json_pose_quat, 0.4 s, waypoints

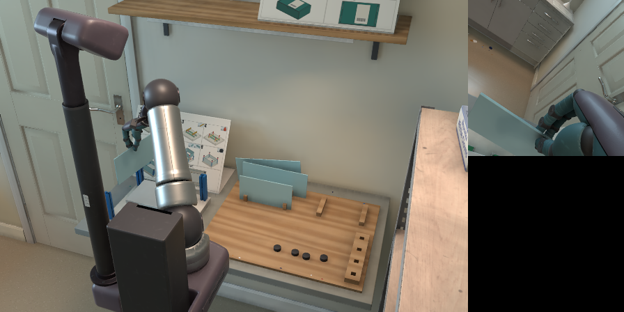R 545 431 255, 2 6 -100, 18 98 6, 0, tips 15 41 124, 23 54 125, 7 55 125, -10 43 56, -22 42 51. Base. Camera -816 -474 1202, 80 30 -53, 35 -94 -1
{"arm": {"position": [0.545, 0.431, 0.255], "rotation": [0.005, 0.091, 0.995, 0.031], "gripper": 0.000, "thumb": [0.015, 0.041, 0.124], "index": [0.023, 0.054, 0.125], "middle": [0.007, 0.055, 0.125], "ring": [-0.010, 0.043, 0.056], "little": [-0.022, 0.042, 0.051]}, "base": [0.000, 0.000, 0.000]}

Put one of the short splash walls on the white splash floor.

{"arm": {"position": [0.512, 0.474, 0.255], "rotation": [0.001, 0.010, 0.999, 0.031], "thumb": [0.016, 0.054, 0.119], "index": [0.022, 0.047, 0.123], "middle": [0.006, 0.049, 0.122], "little": [-0.021, 0.041, 0.051]}}
